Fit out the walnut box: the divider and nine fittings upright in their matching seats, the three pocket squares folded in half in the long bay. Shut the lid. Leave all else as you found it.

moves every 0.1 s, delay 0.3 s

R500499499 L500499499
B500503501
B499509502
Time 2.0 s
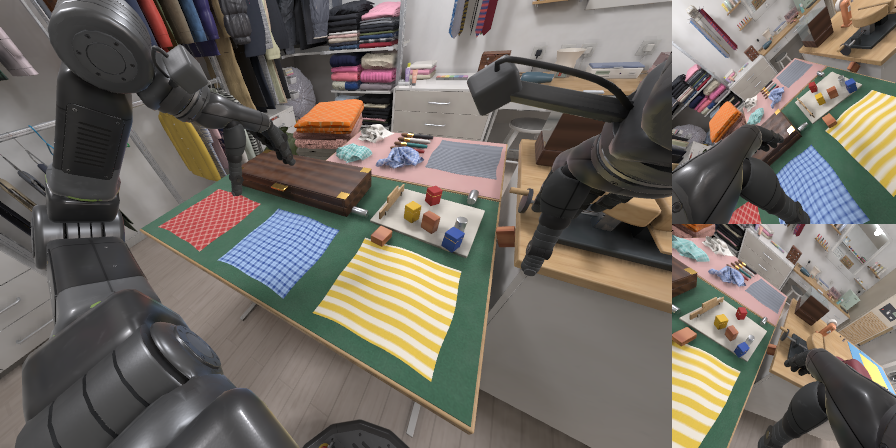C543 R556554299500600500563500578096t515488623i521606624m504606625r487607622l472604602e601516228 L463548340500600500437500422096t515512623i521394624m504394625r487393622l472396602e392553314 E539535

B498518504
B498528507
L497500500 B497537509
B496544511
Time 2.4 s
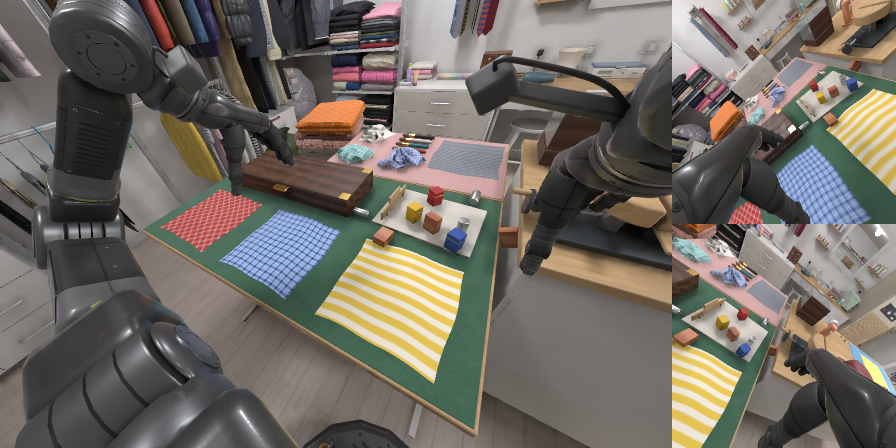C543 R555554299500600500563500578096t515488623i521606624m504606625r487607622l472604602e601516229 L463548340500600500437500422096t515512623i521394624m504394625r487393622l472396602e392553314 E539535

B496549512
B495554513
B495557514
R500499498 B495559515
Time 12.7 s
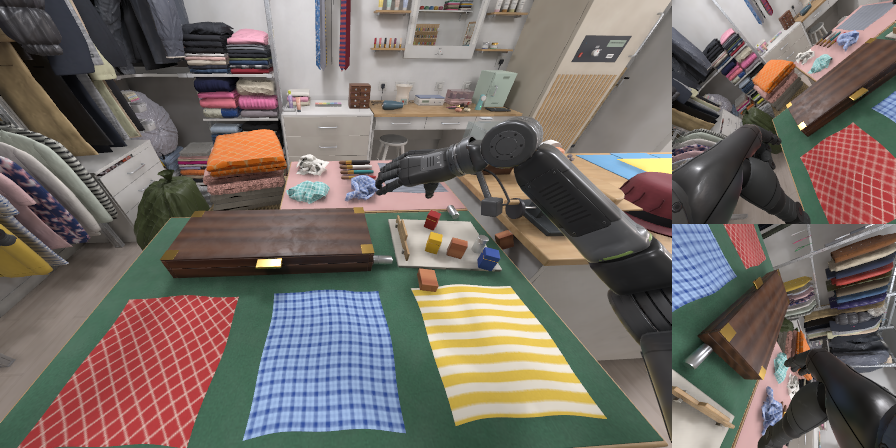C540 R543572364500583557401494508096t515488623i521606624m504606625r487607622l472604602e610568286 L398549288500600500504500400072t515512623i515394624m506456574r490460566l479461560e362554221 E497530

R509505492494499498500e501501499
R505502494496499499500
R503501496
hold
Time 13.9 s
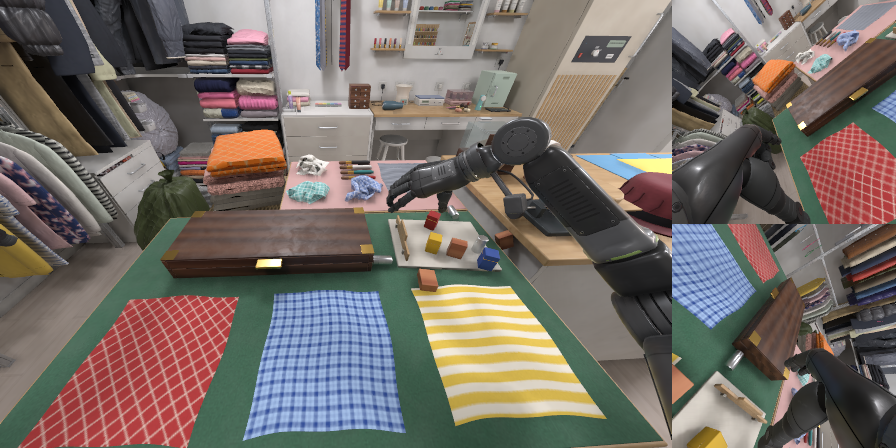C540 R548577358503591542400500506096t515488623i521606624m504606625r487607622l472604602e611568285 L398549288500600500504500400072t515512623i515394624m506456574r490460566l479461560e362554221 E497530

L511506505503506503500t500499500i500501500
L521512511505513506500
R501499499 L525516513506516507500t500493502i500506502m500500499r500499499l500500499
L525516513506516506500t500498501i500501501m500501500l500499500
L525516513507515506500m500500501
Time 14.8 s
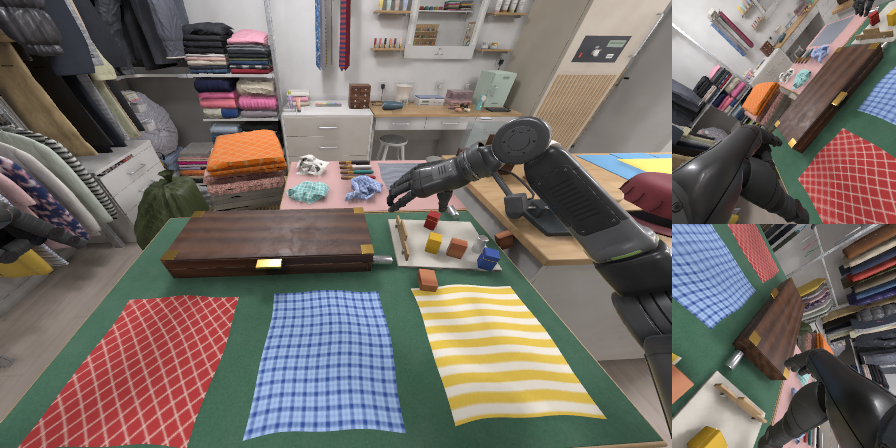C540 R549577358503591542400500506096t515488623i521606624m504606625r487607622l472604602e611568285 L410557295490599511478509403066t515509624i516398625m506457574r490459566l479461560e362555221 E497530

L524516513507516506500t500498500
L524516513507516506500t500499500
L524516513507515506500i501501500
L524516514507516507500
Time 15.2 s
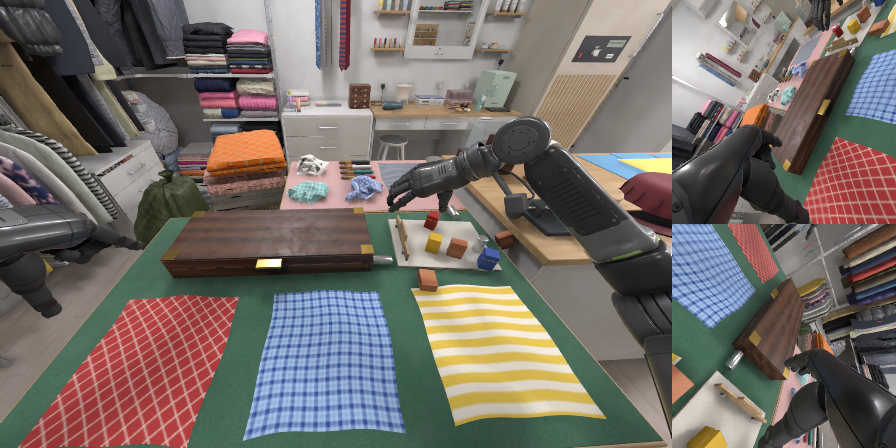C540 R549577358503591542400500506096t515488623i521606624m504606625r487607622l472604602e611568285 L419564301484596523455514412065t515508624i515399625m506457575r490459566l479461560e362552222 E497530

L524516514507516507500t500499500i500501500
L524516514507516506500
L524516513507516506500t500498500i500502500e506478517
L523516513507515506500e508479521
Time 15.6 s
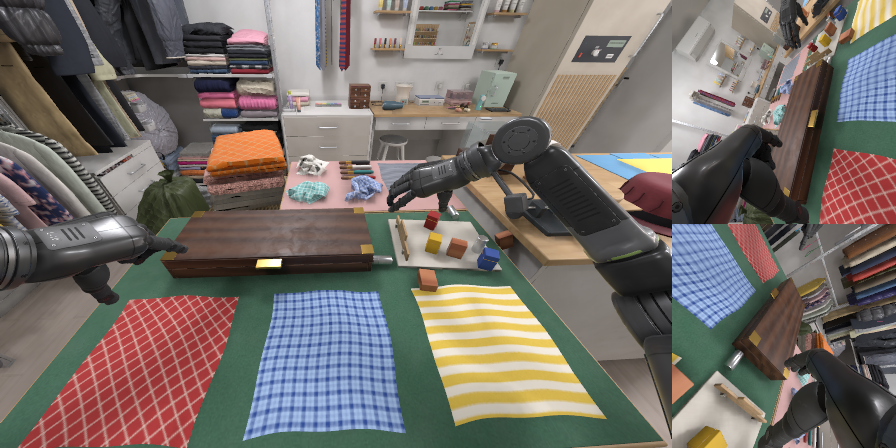C540 R549577358503591542400500506096t515488623i521606624m504606625r487607622l472604602e611568285 L429571308482592535435516426064t515507624i515400625m506457575r490460566l478461560e363543224 E497530

L523516513507515506500i500501500e509480524
L523516514506516507500t500499500e511481528
L523516514506516507500t500498500i500501500e511486530
L523516514507516506500e512490530
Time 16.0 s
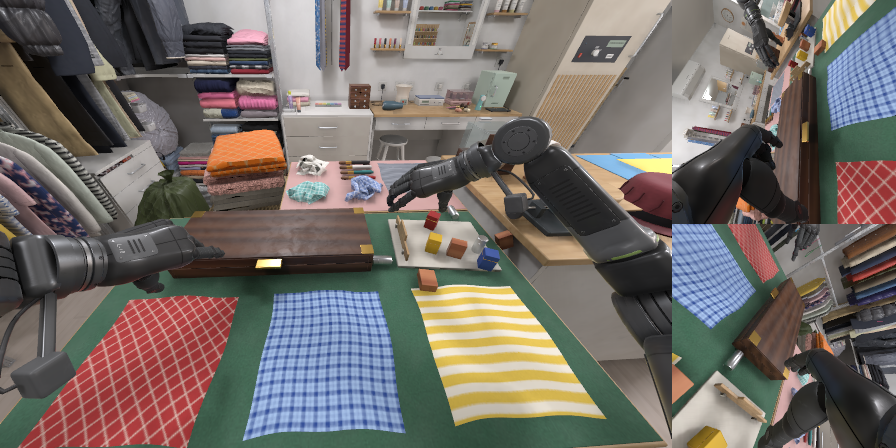C540 R549577358503591542400500506096t515488623i521606624m504606625r487607622l472604602e611568285 L439578314483586547419515443061t515505624i515402625m506457575r490460566l478461560e366533231 E497530

L523516514507516506500i500502500e512493531
L522516514507516506500
L523516513506516506500t500499500
L522516513506516506500i500501500
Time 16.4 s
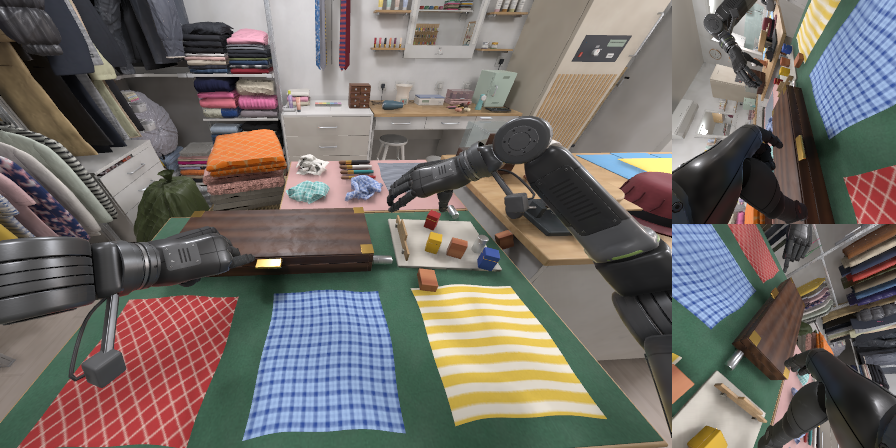C540 R549576358503591542400500506096t515488623i521606624m504606625r487607622l472604602e611568284 L449585320486580558407510465058t515503624i515403625m506457575r490460566l478461560e370526243 E497530

L521515513506515506500
L513510508504509504500
L505503502502504501500
R500498498
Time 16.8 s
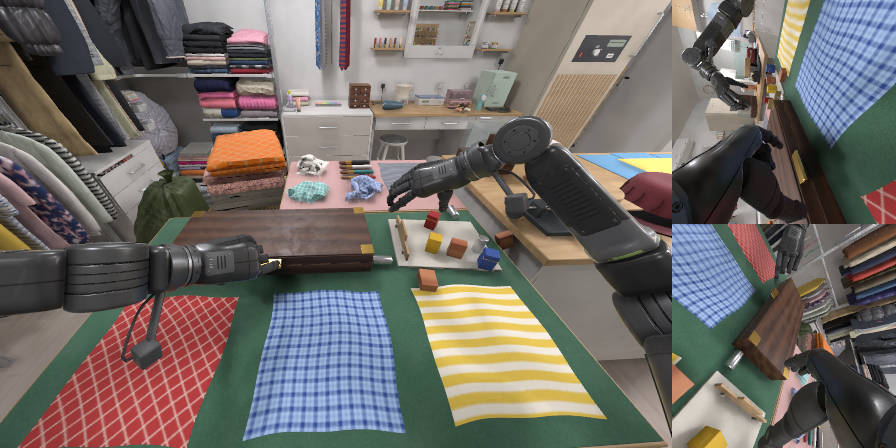C540 R549577358503591542400500506096t515488623i521606624m504606625r487607622l472604602e611568284 L459592326494574567401503488056t515502624i515404625m506457575r490460566l478461560e376524256 E497530

hold
hold
L500499499
hold
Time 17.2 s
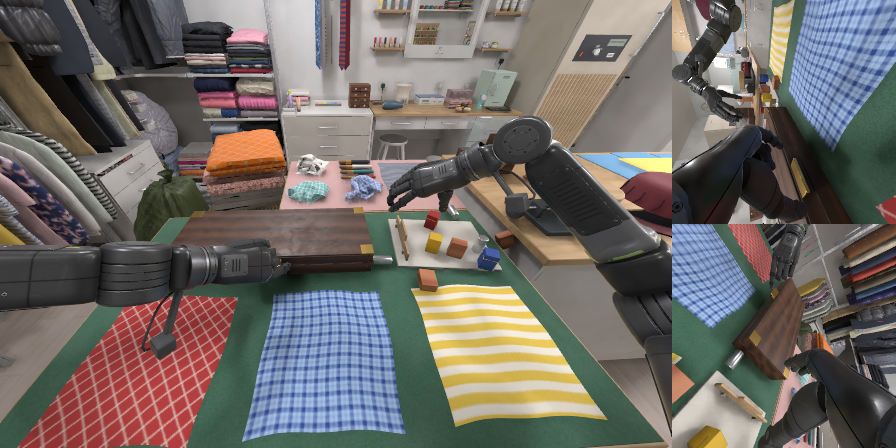C540 R549576358503591542400500506096t515488623i521606624m504606625r487607622l472604602e611568284 L462595329497571571400500496056t516502624i515405625m506457575r490460566l478461560e378525260 E497530

L499498498
hold
L500498499
hold
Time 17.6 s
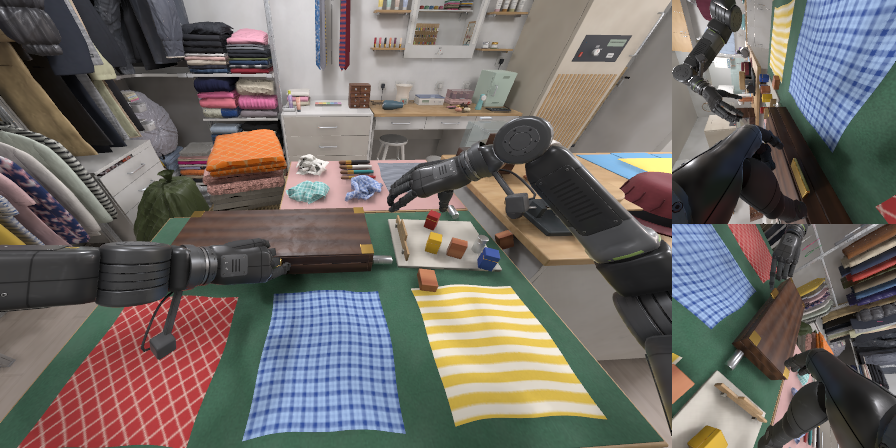C540 R549577358503591542400500506096t515488623i521606624m504606625r487607622l472604602e611568284 L462595329498571570400500496056t516502624i515405625m506457575r490460566l478461560e378525260 E497530

hold
hold
L500505506t500497500i500502500m500500499
L500511512t500490501i500509501m500500498r500500498l501499499
L499515515t500496500i500504500m500500499r500500499l501500500
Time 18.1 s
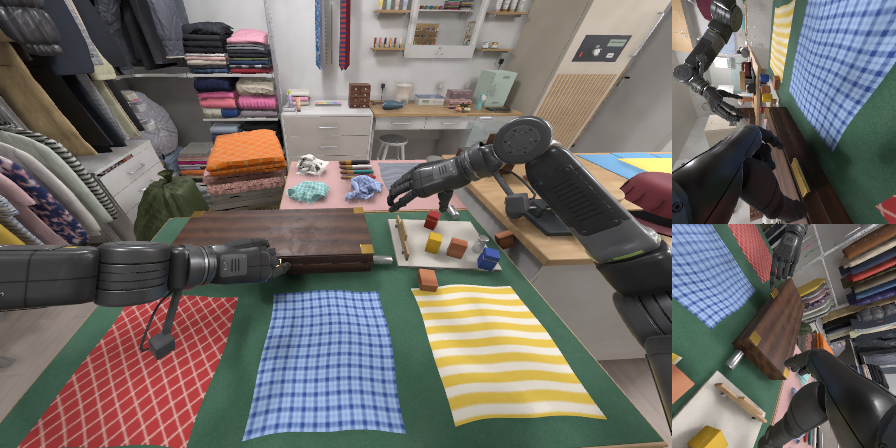C540 R549577358503591542400500506096t515488623i521606624m504606625r487607622l472604602e611568284 L462595329498571570400500496056t516502624i515405625m506457575r490460566l478461560e378525260 E497530

L499513514t500490500i500510500m500500499r500500499l500500499
L500508509t500502499i500498499m500500501r500500501l500500501
hold
hold
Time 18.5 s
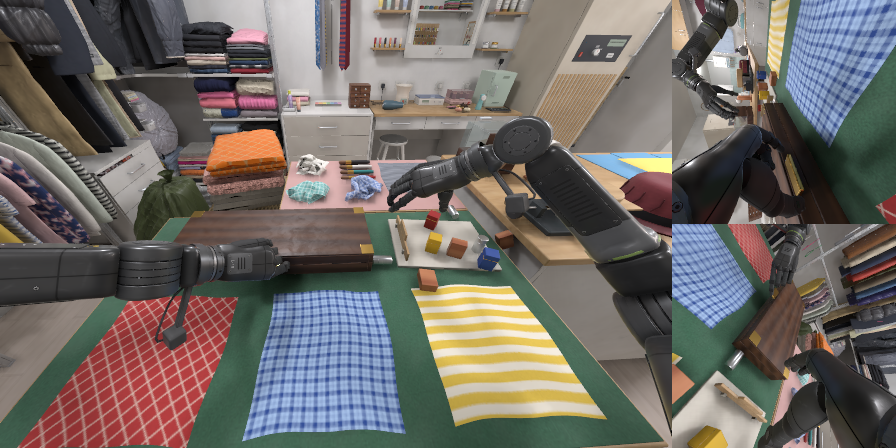C540 R549577358503591542400500506096t515488623i521606624m504606625r487607622l472604602e611568284 L462599334497571570400500496046t516495625i515411626m506456573r490460565l479461559e379528264 E497530

Lt499502500i500498500
hold
Lt500493500i500507500
Lt500494500i500506500
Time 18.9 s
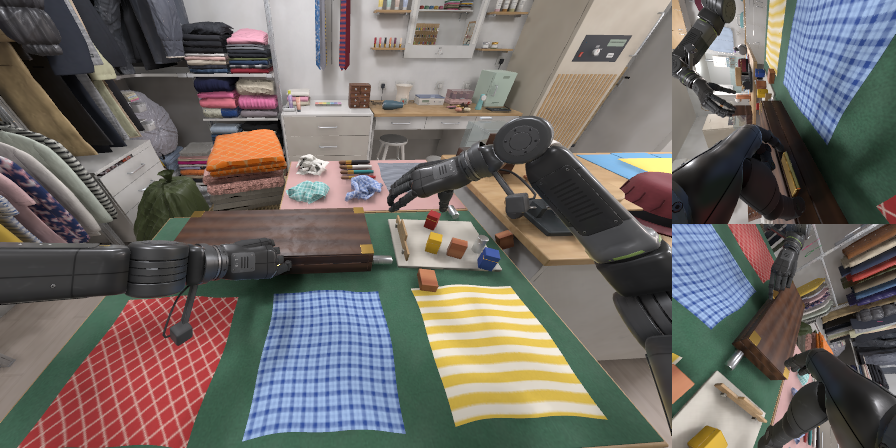C540 R549576358503591542400500506096t515488623i521606624m504606625r487607622l472604602e611568284 L462601335498571570400500496049t516497624i515410625m506456574r490460566l479461560e380530266 E497530

Lt500494500i500506500
Lt500495500i500506500
Lt500500501
Li500505500
Lt500495500i500504500l500500499
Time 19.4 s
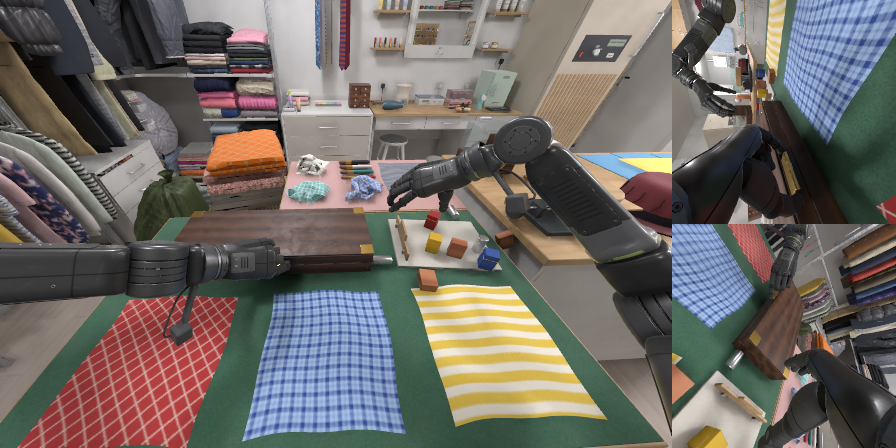C540 R549577358503591542400500506096t515488623i521606624m504606625r487607622l472604602e611568284 L462601335498571570400500496041t515492624i515415625m506456574r490460566l479461560e380530266 E497530

Lt501485499i501513499m500500498r500500497l500500498
Lt501477497i502521497m500500497l501500497
Lt501476497i502523496m500500497r500500497
Lt501475496i502524495m500500497r500500497l501499497
Lm500500497r500500497
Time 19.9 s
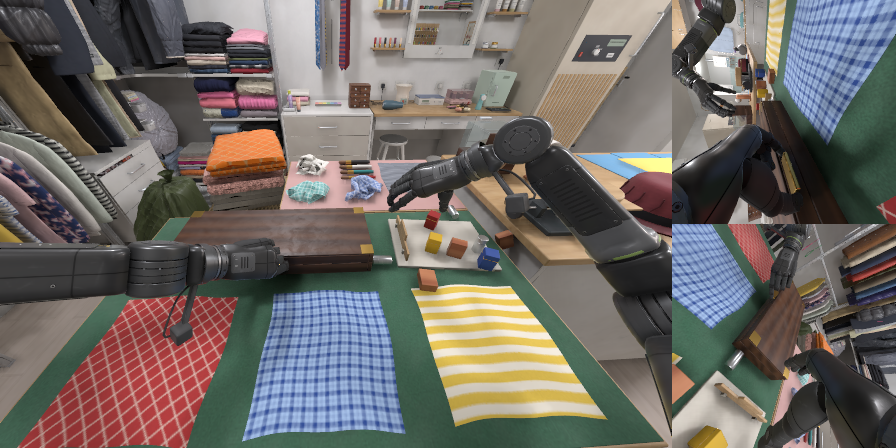C540 R549577358503591542400500506096t515488623i521606624m504606625r487607622l472604602e611568284 L462601335497571570400500496037t515491625i515420625m506456574r490460566l479461559e380530266 E497530

Lt502475496m500500497r500500497l500500498
Lm500500497r500500497l500500498
hold
L500498499m500500497r500499497l500499498
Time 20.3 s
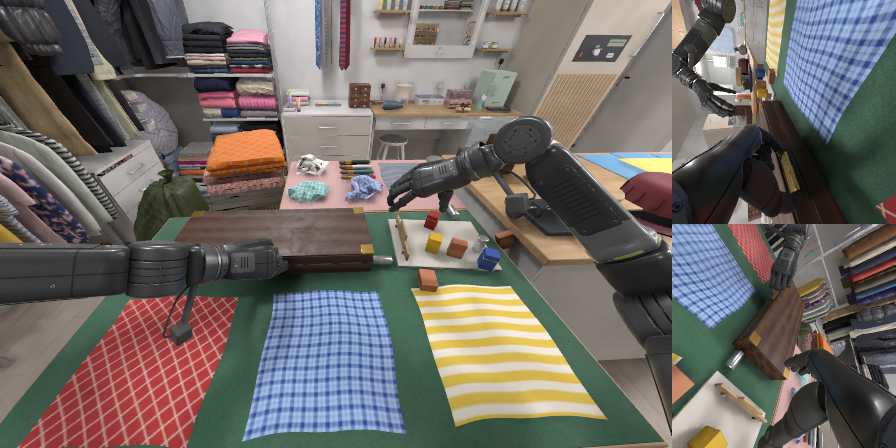C540 R549577358503591542400500506096t515488623i521606624m504606625r487607622l472604602e611568284 L462601335498571570400500496036t515489625i515421625m506456570r490460562l479460556e380530266 E497530

L500496499
L500493500m500500497l500499498
L500490500m500499498r500499498
L500487501
L500485501
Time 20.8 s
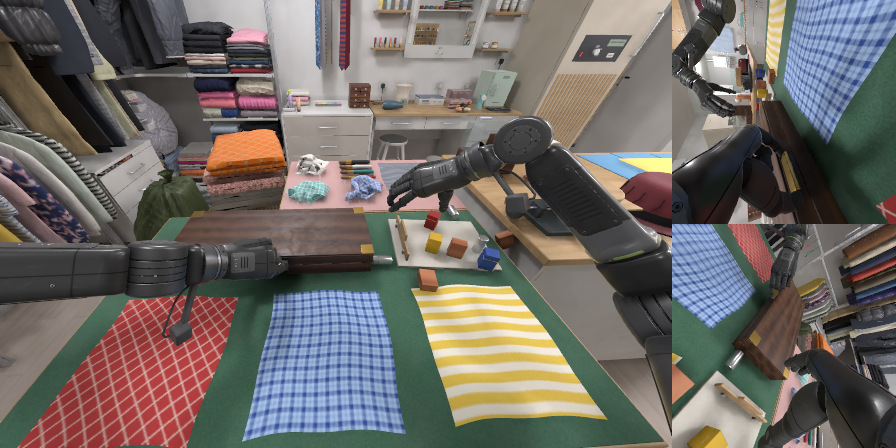C540 R549577357503591542400500506096t515488623i521606624m504606625r487607622l472604602e611568284 L462600335498571570400500496036t515489625i515421625m506456565r490459558l479459553e380529265 E497530

L500482502t501476496m500499499r499499499l500499499
L500480504
L500478505
L500477506
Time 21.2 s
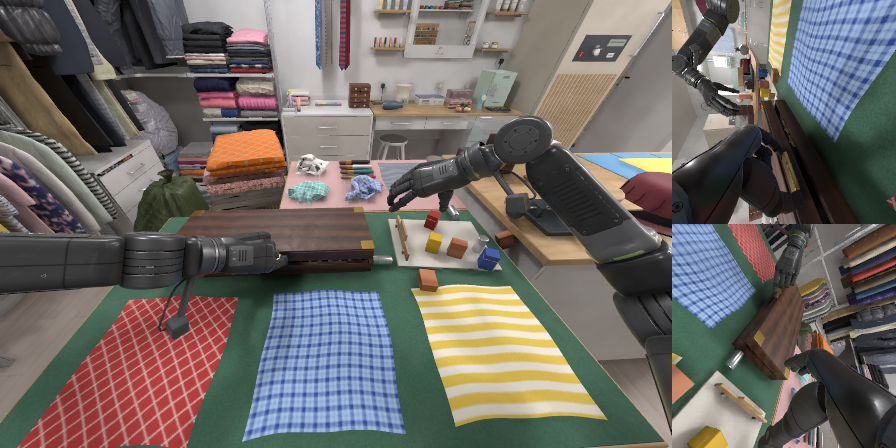C540 R549576357503591542400500506096t515488623i521606624m504606625r487607622l472604602e611568284 L462596336498571570400500497036t515489625i515421625m506455563r490458556l478459551e382524264 E497530

L500476508
L499475510
L499475510
L500479509501499500500
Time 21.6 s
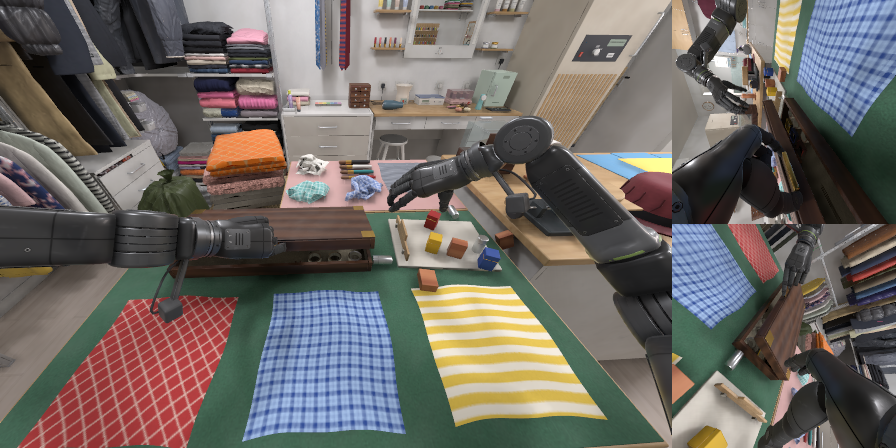C540 R549576357503591542400500506096t515488623i521606624m504606625r487607622l472604602e611568284 L462588339498571570400500497037t515490624i515421625m506455563r490457555l478458551e387514262 E497530

L500484507e514486498
L500487506e508493499
L499486506e503498500
L499485508e500500500
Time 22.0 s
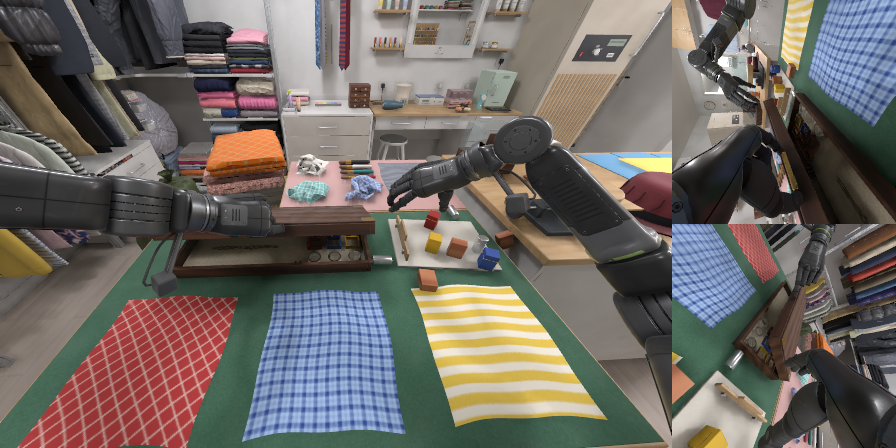C540 R549577357503591542400500506096t515488623i521606624m504606625r487607622l472604602e611568284 L462579343497571571400500496037t515490624i515421625m506455563r490457555l478458551e397501260 E497530

L499483511e501501502
L499484511e501501503
L499486510e501502504
L499491506e501501503
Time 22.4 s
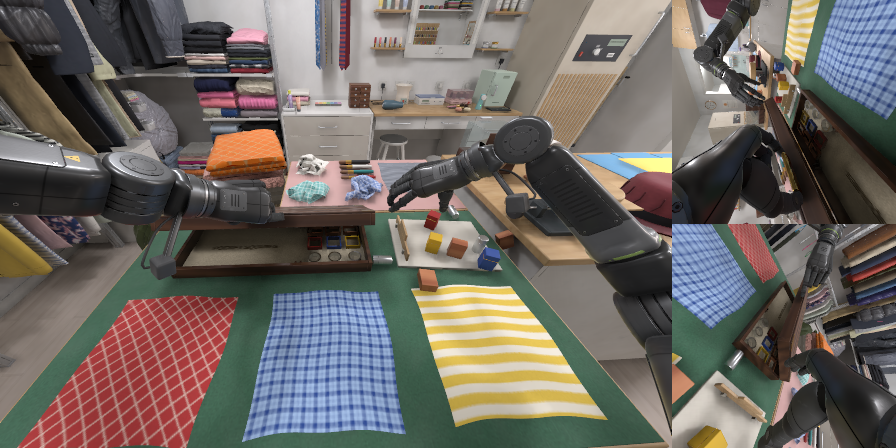C540 R549576357503591542400500506096t515488623i521606624m504606625r487607622l472604602e611568284 L462574347497571571400500496037t515490624i515421625m506455563r490457555l478458551e398499259 E497530

Le500501502
hold
hold
hold
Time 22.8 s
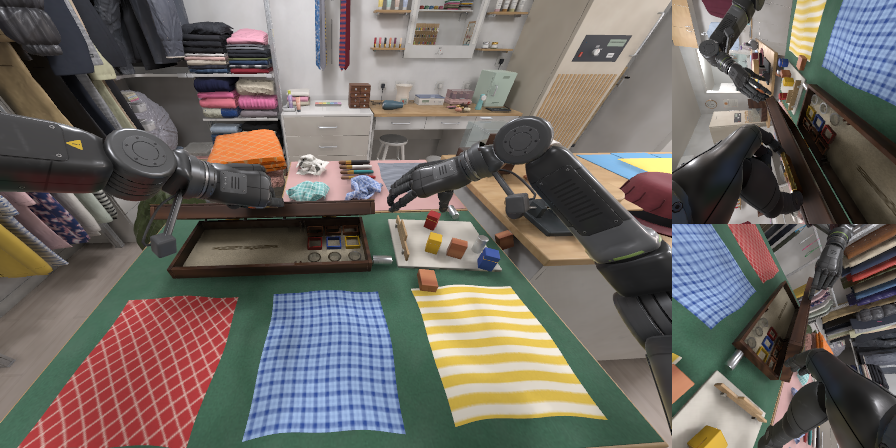C540 R549577357503591542400500506096t515488623i521606624m504606625r487607622l472604602e611568284 L461570351497571571400500496037t515490624i515421625m506455563r490457555l478458551e399500260 E497530

L500492504502500500500t500475496
L499487510503500500500
L499484515505500500500
L499483517506500501500e500506507
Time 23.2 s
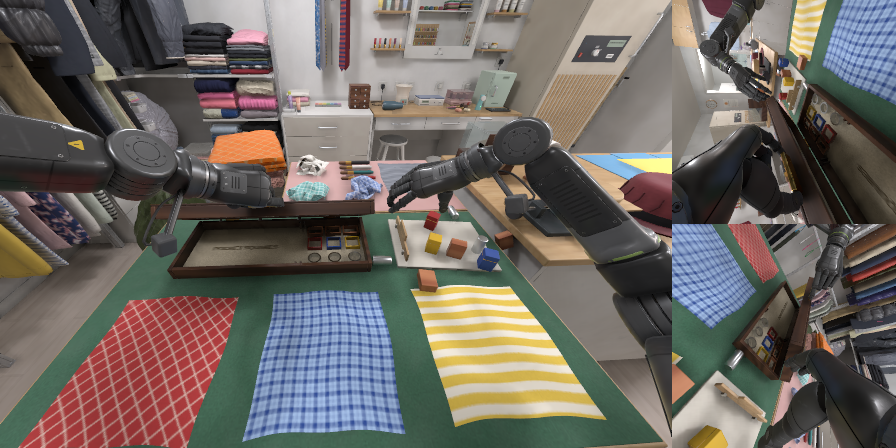C540 R549577358503591542400500506096t515488623i521606624m504606625r487607622l472604602e611568284 L461570351497570571400500496037t515490624i515421625m506455563r490457555l478458551e399500261 E497530

L499483520507500501500
L499484523507500500500
L499485525508500500500
L498486525508500500500
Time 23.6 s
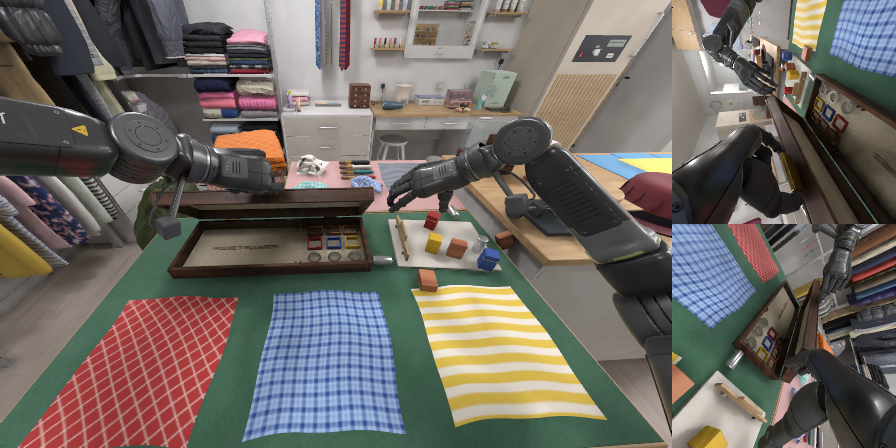C540 R549577357503591542400500506096t515488623i521606624m504606625r487607622l472604602e611568284 L461564359497565576400500496037t516490624i515421625m506455563r490457555l478458551e399501262 E497530

L498489526508500500500e500515516
L498493527507500500500t502484496i502512497r500499500e499518518
L498495528507500501500i501509499e499521519
L498496522506500500500t499510504i497490505m500502512r500502511l501503509
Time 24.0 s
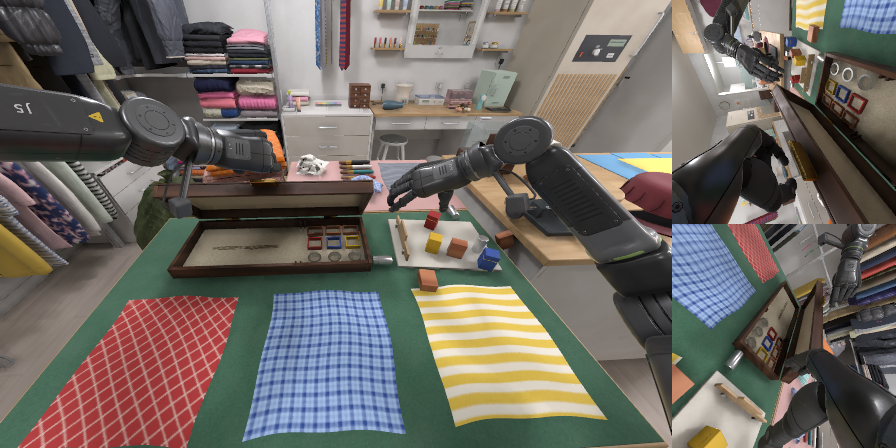C540 R549576357503591542400500506096t515488623i521606624m504606625r487607622l472604602e611568284 L461557370497557582400500496006t515469621i517442621m506455562r490457555l478458551e399504267 E497530

L499499510t498510505i497490505r500503511
Lt499506504i498494504
L500498498t500497501i500502501
Lt500494500i500505500
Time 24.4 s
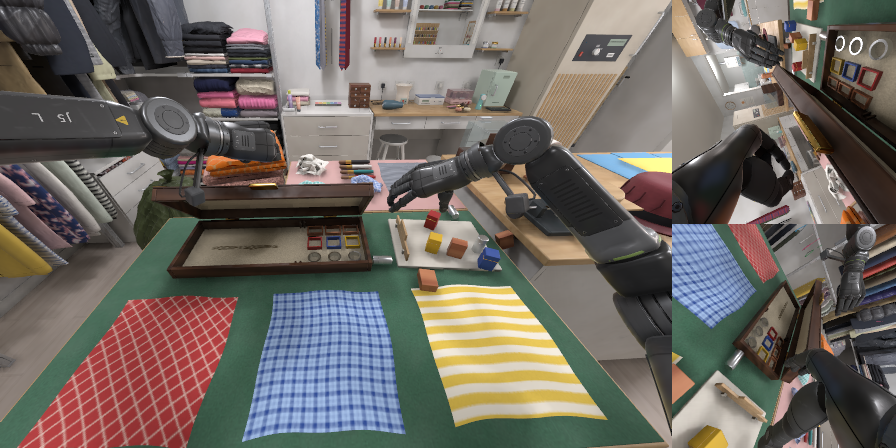C540 R549577357503591542400500506096t515488623i521606624m504606625r487607622l472604602e611568284 L460556380497550586400500496001t516466622i516442624m506457569r490459561l479460555e399511273 E497530

Lt500494500i501506500
Lt500495500i501506500
Lt500496500i501506500
L500498498t500499500i500502500
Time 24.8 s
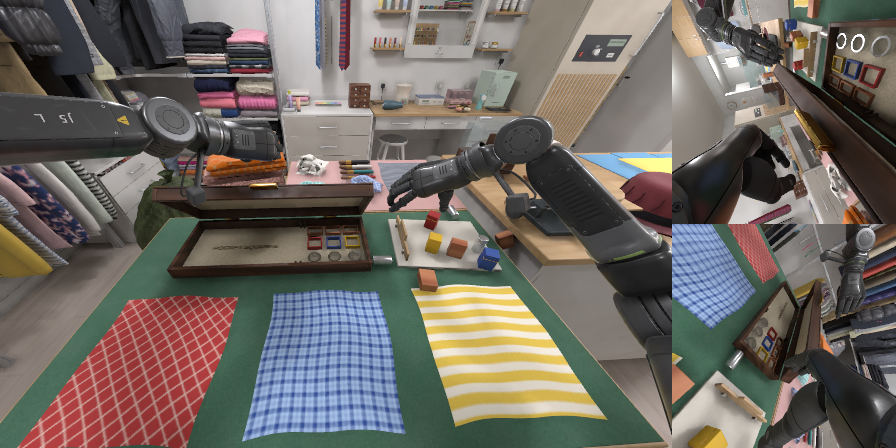C540 R549576357503591542400500506096t515488623i521606624m504606625r487607622l472604602e611568284 L460555381497550587400500496001t515465624i516442626m506457574r490460566l479461559e399512274 E497530

L500495488499500500500t500501500i500498499
L500492475498500500500t499500500i500498499
L500489467498500500500t500502500i499495500
L500490465498499500500t500502500i499496500
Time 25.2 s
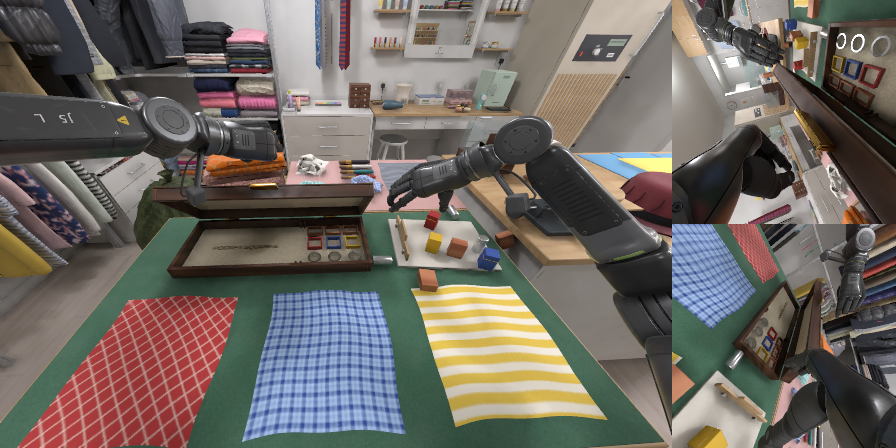C540 R549577357503591542400500506096t515488623i521606624m504606625r487607622l472604602e611568284 L460555380497550587400500496000t515462624i516447626m506457574r490460566l479461559e399512274 E497530

L501500465497499500500
L502512464496500500500
L501520464496500500500
L501520465496500500500
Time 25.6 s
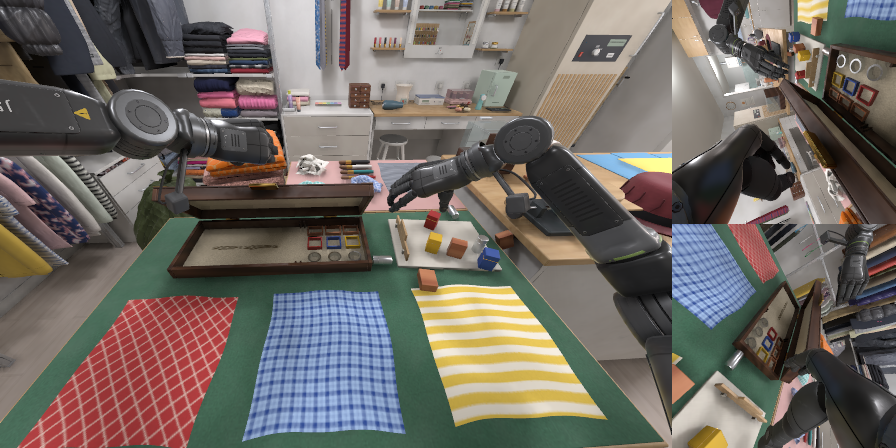C540 R549576357503591542400500506096t515488623i521606624m504606625r487607622l472604602e611568284 L460552367496552585400500496000t515464624i516443625m506457574r490460566l479461559e397504265 E497530

L501518479
L500515497
L499515509
L499514512
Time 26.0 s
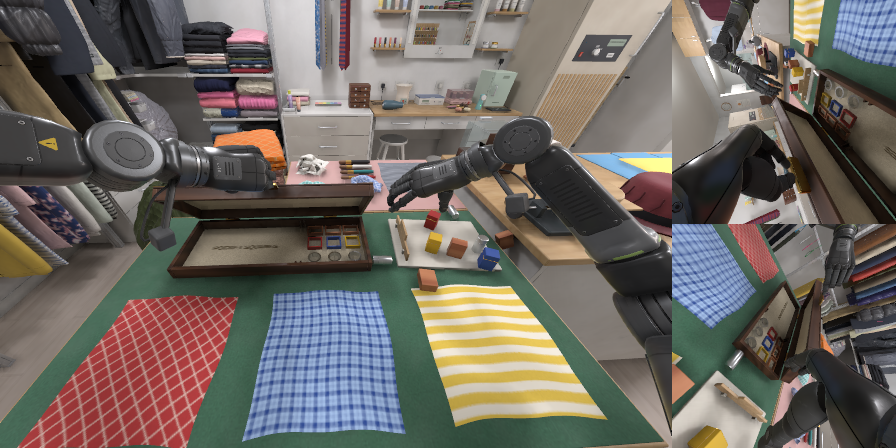C540 R549577358503591542400500506096t515488623i521606624m504606625r487607622l472604602e611568284 L461560353497557582400500496000t515464624i516443625m506457574r490460566l479461559e396500257 E497530

L499505513
L499494513
L499489514
L499488517502500500500
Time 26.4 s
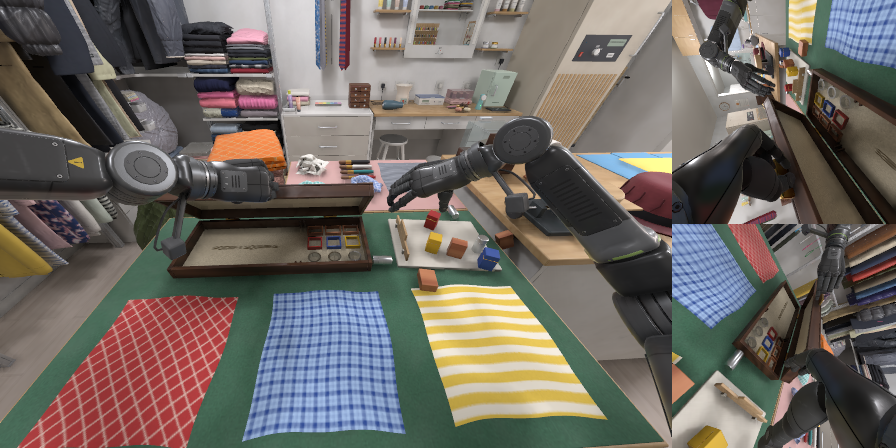C540 R549577358503591542400500506096t515488623i521606624m504606625r487607622l472604602e611568284 L461567356496557582400500495000t515464624i516443625m506457574r490460566l479461559e395503261 E497530

L499488519504500500500
L499489521505500500500
L498490524505500500500t498501500
L498491525505500500500
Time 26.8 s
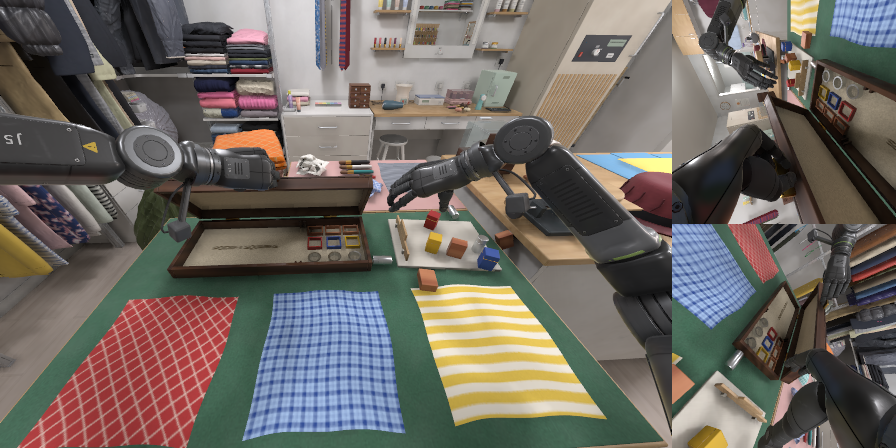C540 R549576358503591542400500506096t515488623i521606624m504606625r487607622l472604602e611568284 L461563364496556583400500496000t516464624i516443625m506457574r490460566l479461559e396505265 E497530

L498492527505500500500t498501500
L498494527505500500500t498501500
L498495526505500500500
L498497524505500501500
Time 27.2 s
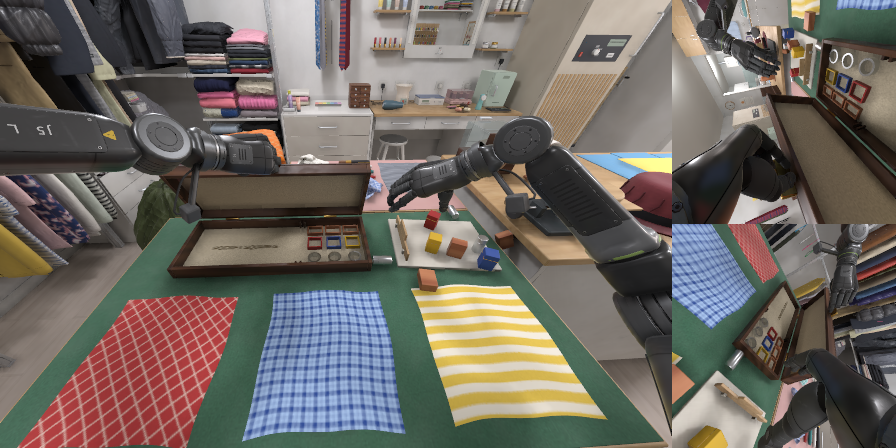C540 R549577358503591542400500506096t515488623i521606624m504606625r487607622l472604602e611568284 L460559374496551586400500496000t516464624i516443625m506457574r490460566l479461559e397509270 E497530

L499498522505500501500t498500500
L499499520505500500500
L499499513
hold
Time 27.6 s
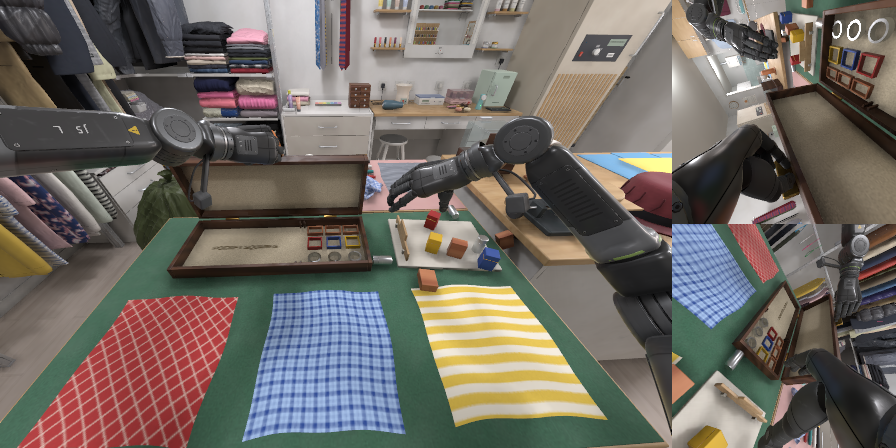C540 R549576357503591542400500506096t515488623i521606624m504606625r487607622l472604602e611568284 L460558387496544590400500495000t514465624i516443625m506457574r490460566l479461559e399517278 E497530

Lt501500500
hold
hold
Lt501500500
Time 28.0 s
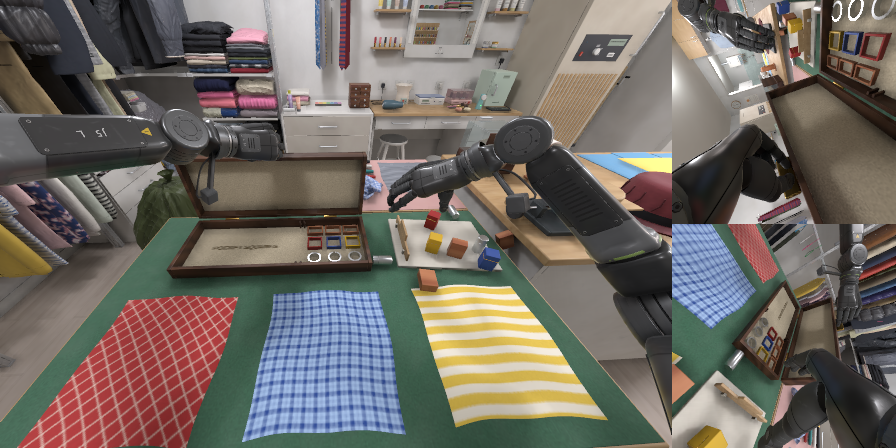C540 R549577357503591542400500506096t515488623i521606624m504606625r487607622l472604602e611568284 L459558390496542591400500496000t513464624i516443625m506457574r490460566l479461559e400520280 E497530

hold
L500499501501500500500e498508503
L500499503
L499500505501500500500
L499499505502500500500
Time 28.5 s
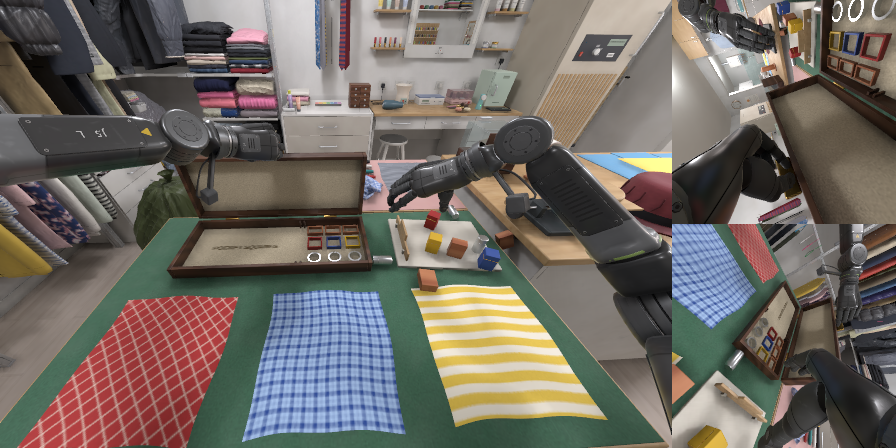C540 R549576357503591542400500506096t515488623i521606624m504606625r487607622l472604602e611568284 L459557390496542591400500496000t515464624i516443625m506457574r490460566l479461559e400520280 E497530

L499500504502500500500
L500500504502500500500
L500499505
L499500505502500500500e499512505
